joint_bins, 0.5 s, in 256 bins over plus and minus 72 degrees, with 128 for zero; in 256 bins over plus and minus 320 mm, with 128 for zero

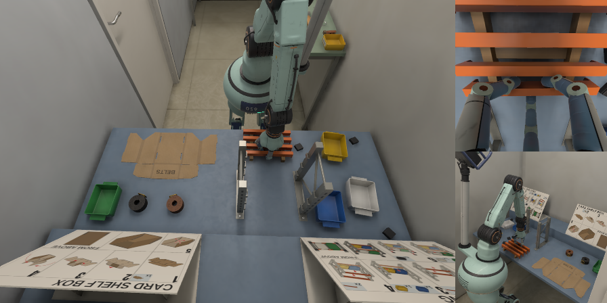R joints -8 25 133 -5 13 -47, 323 48 41, 0 0 -100, 51 86 0, 31, tips 0 -29 147, 26 13 147, -11 6 149. Torso joints 249. Base. Camera 803 -94 842, -52 -4 -86, -4 100 -2

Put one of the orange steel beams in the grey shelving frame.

128 119 129 130 136 126 30 128 128 128 128 128 128 128 128 128 128 128 128 128
